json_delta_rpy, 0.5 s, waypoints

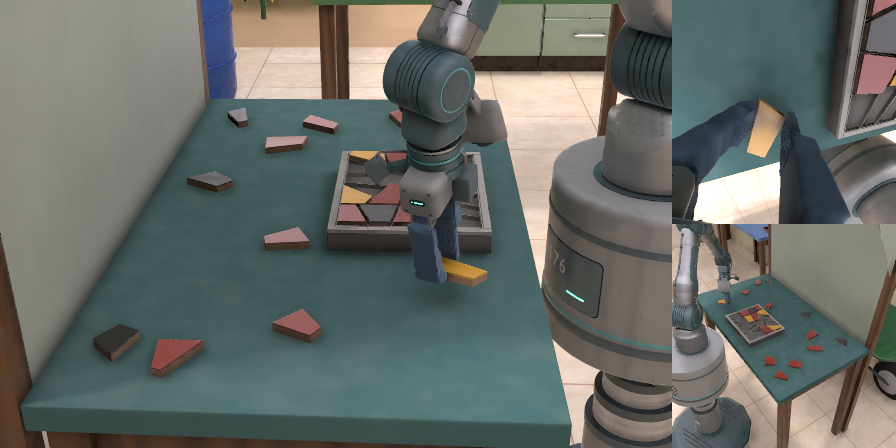R 418 99 56, -19 -17 -97, -71 -66 25, 34. Base. Camera 869 1006 604, -29 -85 -45, -94 33 -2

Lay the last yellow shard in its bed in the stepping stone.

{"arm": {"position": {"x": -96.3, "y": -140.9, "z": 24.5}, "rotation": {"roll": 0.1, "pitch": 0.3, "yaw": -33.6}, "grip": 0.33}, "base": {"forward": 0.2, "left": 0.0, "turn_left": 0.0}}
